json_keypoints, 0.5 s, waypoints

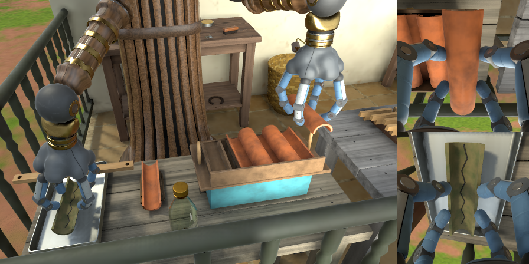R 650 -293 72, 0 -19 -98, 71 69 -13, 56, tips 0 -38 178, 38 6 177, 5 37 177, -38 -6 177. L 610 348 221, 9 0 -100, -70 71 -6, 68, tips 0 44 179, 44 0 178, 1 -44 178, -43 1 178. Camera 1202 -33 655, -79 12 -60, 17 99 -3
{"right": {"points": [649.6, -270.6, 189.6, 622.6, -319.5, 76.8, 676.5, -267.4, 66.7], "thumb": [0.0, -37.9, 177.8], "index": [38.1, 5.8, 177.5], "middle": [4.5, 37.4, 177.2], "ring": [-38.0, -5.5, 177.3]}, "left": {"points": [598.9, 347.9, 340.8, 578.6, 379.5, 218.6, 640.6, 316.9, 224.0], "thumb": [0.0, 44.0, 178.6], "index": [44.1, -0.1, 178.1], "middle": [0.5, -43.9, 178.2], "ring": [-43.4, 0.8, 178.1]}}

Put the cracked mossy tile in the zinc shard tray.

{"right": {"points": [651.3, -270.9, 176.9, 628.9, -316.7, 64.0, 671.0, -273.5, 54.7], "thumb": [0.0, -28.3, 173.9], "index": [23.4, -0.3, 171.6], "middle": [0.4, 23.4, 171.2], "ring": [-24.1, 0.4, 171.3]}, "left": {"points": [599.3, 347.6, 341.1, 584.3, 373.9, 219.4, 635.5, 322.0, 223.8], "thumb": [1.0, 30.0, 173.6], "index": [26.2, 9.8, 171.1], "middle": [-8.2, -26.8, 172.1], "ring": [-27.3, -6.2, 172.0]}}
